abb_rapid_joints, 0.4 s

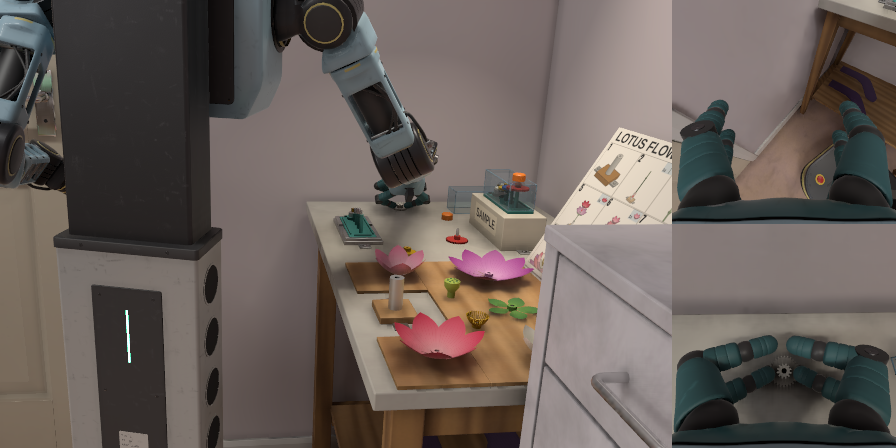R joints 17 26 -9 72 46 -44 64, 619 -323 792, 68 21 -70, 29 -96 0, 7, tips 19 -13 106, 19 10 105, -19 17 109, -19 -17 108. L joints -47 -2 20 125 67 -54 14, 315 230 807, 67 -47 -57, -57 -82 0, 112, tips 19 66 131, 19 -66 131, -19 -66 131, -19 66 131. Torso joints 734. Base. Camera -1006 -428 1218, 95 15 -29, 17 -99 4
T_ROB_R: MoveAbsJ [16.6,26.4,-9.1,71.6,45.7,-43.7,64.4], vmax, fine, tool0;
T_ROB_R: g_MoveTo 6.7;
T_ROB_R: Set_thumb [18.6,-13.0,106.2];
T_ROB_R: Set_index [18.6,9.9,105.0];
T_ROB_R: Set_middle [-18.6,17.1,108.7];
T_ROB_R: Set_ring [-18.6,-17.0,108.4];
T_ROB_L: MoveAbsJ [-46.8,-2.2,20.2,124.8,67.3,-53.8,13.9], vmax, fine, tool0;
T_ROB_L: g_MoveTo 111.7;
T_ROB_L: Set_thumb [18.6,66.1,131.0];
T_ROB_L: Set_index [18.6,-66.1,131.0];
T_ROB_L: Set_middle [-18.6,-66.1,131.0];
T_ROB_L: Set_ring [-18.6,66.2,131.0];
Set_torso [733.6];
Set_base [0.0,0.0,0.0];

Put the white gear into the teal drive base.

T_ROB_R: MoveAbsJ [16.1,27.1,-8.5,74.6,45.0,-45.7,66.3], vmax, fine, tool0;
T_ROB_R: g_MoveTo 6.2;
T_ROB_R: Set_thumb [18.6,-13.1,106.2];
T_ROB_R: Set_index [18.6,10.0,104.7];
T_ROB_R: Set_middle [-18.6,9.7,104.4];
T_ROB_R: Set_ring [-18.6,-9.6,104.1];
